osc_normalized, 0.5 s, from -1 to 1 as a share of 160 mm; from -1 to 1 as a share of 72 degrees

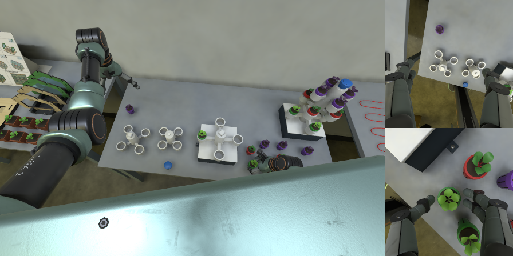R 291 -363 752, 28 19 -94, 55 -84 0, 54, tips 0 -36 145, 12 35 147, -12 35 147. L 657 237 1031, 0 0 -100, 0 -100 0, 126, tips 0 75 145, 12 -74 147, -12 -74 147. Base. Head -9 63. Camera 116 -10 1621, 45 -7 -89, -15 -99 0

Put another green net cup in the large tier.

[-0.002, -0.002, -0.020, 0.000, 0.000, 0.000, 0.45, 0.000, 0.035, 0.000, 0.000, -0.036, 0.000, 0.000, -0.040, 0.000, 0.000, 0.000, 0.000, 0.000, 0.000, 0.000, -1.00, 0.000, 0.000, 0.000, 0.000, 0.000, 0.000, 0.000, 0.000, 0.000, 0.000, 0.000, 0.000, 0.000, 0.000]
